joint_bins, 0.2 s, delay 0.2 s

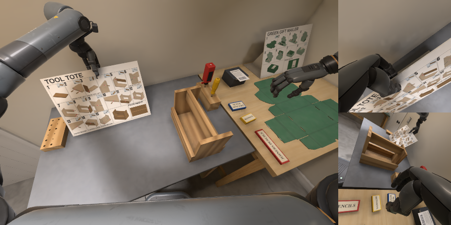R joints 75 101 -84 80 144 -78 -87, 485 -504 233, -1 -1 -100, 28 96 -1, 40, tips 17 19 123, 26 75 125, 6 75 125, -15 75 121. L joints 70 59 -55 75 80 -93 46, 651 310 249, -48 -16 -87, -82 -27 50, 8, tips 17 -34 124, 25 -59 125, 6 -58 125, -14 -63 121. Torso joints 755. Base. Head -3 53. Camera 124 -4 621, 60 -3 -80, -5 -100 0

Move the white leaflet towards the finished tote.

128 128 128 128 128 128 128 107 128 128 128 128 128 128 128 128 128 128 128 128 128 128 128 128 128 128 128 0 128 125 127 129 129 127 128 127 127 129 132 128 128 128 128 128 128 128
